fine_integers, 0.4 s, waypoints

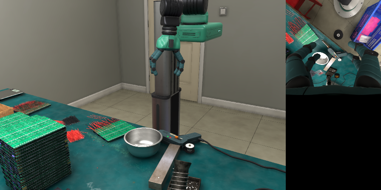R 102 -378 238, -4 -8 -100, 75 66 -8, 83, tips 18 -52 146, 18 47 147, -18 47 147, -18 -47 147. Camera 560 -1223 478, -53 78 -33, 83 56 -3
10187,-37829,23775,12923,28594,-1455,8302,1842,-5238,14644,1842,4664,14651,-1842,4664,14651,-1842,-4662,14651

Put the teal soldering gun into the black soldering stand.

12664,-41515,25041,21387,22642,-2841,6872,1842,-4493,14652,1842,4454,14654,-1842,4454,14654,-1842,-4453,14655
